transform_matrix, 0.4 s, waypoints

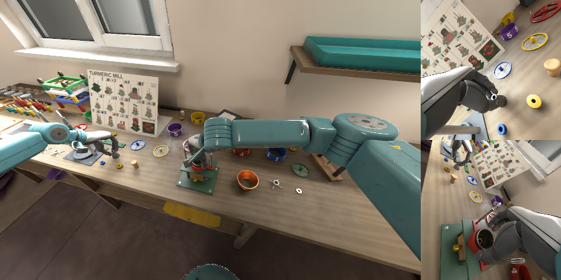R 486 43 106, -1 -1 -100, 87 49 -2, 61, tips 15 9 124, 24 85 125, 6 84 125. L 579 446 41, 0 0 -100, -96 27 0, 12, tips 15 -33 125, 24 -60 125, 7 -60 125. Base. Head 0 45. Camera 165 0 525, 71 0 -71, 0 -100 0
right matrix: -0.487 0.874 -0.012 0.486 0.874 0.487 -0.010 0.043 -0.003 -0.015 -1.000 0.106; gripper: 0.061; thumb: 0.015 0.009 0.124; index: 0.024 0.085 0.125; middle: 0.006 0.084 0.125
left matrix: -0.272 -0.962 0.002 0.579 -0.962 0.272 -0.002 0.446 0.002 -0.002 -1.000 0.041; gripper: 0.012; thumb: 0.015 -0.033 0.125; index: 0.024 -0.060 0.125; middle: 0.007 -0.060 0.125
base: 0.000 0.000 0.000
head: 0.001 0.785

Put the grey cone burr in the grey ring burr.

left matrix: -0.271 -0.962 0.002 0.579 -0.962 0.271 -0.002 0.446 0.001 -0.002 -1.000 0.041; gripper: 0.000; thumb: 0.016 -0.041 0.122; index: 0.023 -0.056 0.124; middle: 0.007 -0.056 0.124
